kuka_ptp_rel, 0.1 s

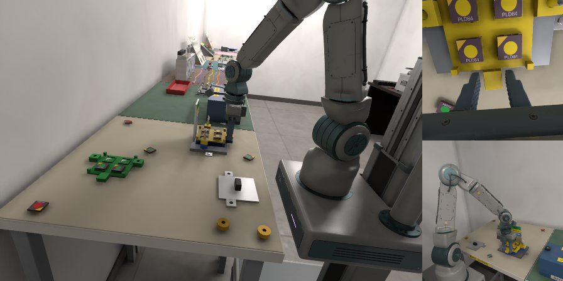R joints -18 13 -51 134 16 39 -45, 356 -164 41, 0 0 -100, 0 -100 0, 34. Torso joints 458. Camera 402 645 393, 2 -90 -43, -99 -7 10

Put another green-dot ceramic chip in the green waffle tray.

PTP_REL {A1 -1.61, A2 -1.67, A3 -1.17, A4 -0.36, A5 -2.39, A6 1.52, A7 2.82}
